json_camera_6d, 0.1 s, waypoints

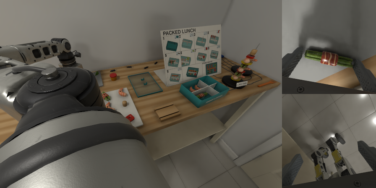R 391 228 -28, 0 73 68, 1 68 -73, 110. L -358 -63 644, 0 73 68, 93 25 -27, 101. Base. Head 59 43. Camera 418, 0 -74 -68
{"right": {"position": [0.391, 0.228, -0.028], "rotation": [1.000, -0.011, 0.007, 0.013, 0.678, -0.735], "gripper": 0.110}, "left": {"position": [-0.358, -0.063, 0.644], "rotation": [0.373, -0.629, 0.682, 0.928, 0.253, -0.274], "gripper": 0.101}, "base": [0.000, 0.000, 0.000], "head": [1.034, 0.743]}

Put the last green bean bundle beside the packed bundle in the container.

{"right": {"position": [0.392, 0.227, -0.028], "rotation": [1.000, -0.013, 0.012, 0.017, 0.679, -0.734], "gripper": 0.110}, "left": {"position": [-0.357, -0.063, 0.644], "rotation": [0.386, -0.625, 0.678, 0.922, 0.262, -0.284], "gripper": 0.095}, "base": [0.000, 0.000, 0.000], "head": [1.023, 0.738]}
